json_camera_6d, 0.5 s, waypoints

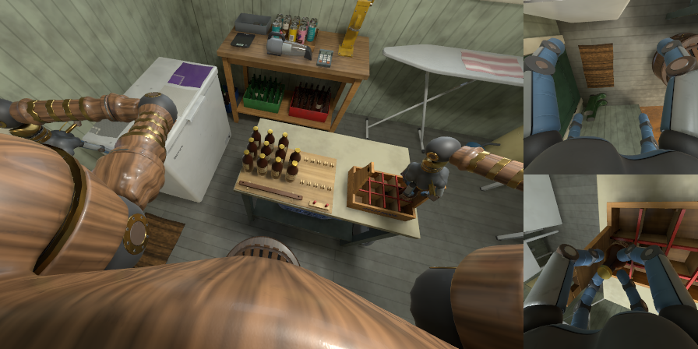R 694 62 781, 39 51 77, -45 -62 64, 42, tips 0 -31 178, 30 -1 178, 0 31 179, -30 2 177. L -739 -42 747, 0 47 88, 90 -39 21, 195, tips 0 110 179, 110 0 179, 0 -110 179, -110 0 179. Base. Camera 880, 0 -46 -89
{"right": {"position": [0.694, 0.062, 0.781], "rotation": [-0.804, 0.594, 0.019, -0.446, -0.624, 0.641], "gripper": 0.042, "thumb": [0.000, -0.031, 0.178], "index": [0.030, -0.001, 0.178], "middle": [0.000, 0.031, 0.179], "ring": [-0.030, 0.002, 0.177]}, "left": {"position": [-0.739, -0.042, 0.747], "rotation": [-0.445, -0.792, 0.418, 0.896, -0.394, 0.206], "gripper": 0.195, "thumb": [0.000, 0.110, 0.179], "index": [0.110, 0.000, 0.179], "middle": [0.000, -0.110, 0.179], "ring": [-0.110, 0.000, 0.179]}, "base": [0.000, 0.000, 0.000]}

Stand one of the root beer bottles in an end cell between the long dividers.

{"right": {"position": [0.688, 0.052, 0.767], "rotation": [-0.808, 0.589, 0.020, -0.442, -0.627, 0.642], "gripper": 0.041, "thumb": [0.000, -0.031, 0.178], "index": [0.030, 0.000, 0.178], "middle": [0.000, 0.030, 0.178], "ring": [-0.043, -0.004, 0.181]}, "left": {"position": [-0.739, -0.042, 0.747], "rotation": [-0.444, -0.792, 0.419, 0.896, -0.393, 0.207], "gripper": 0.195, "thumb": [0.000, 0.110, 0.179], "index": [0.110, 0.000, 0.179], "middle": [0.000, -0.110, 0.179], "ring": [-0.110, 0.000, 0.179]}, "base": [0.000, 0.000, 0.000]}
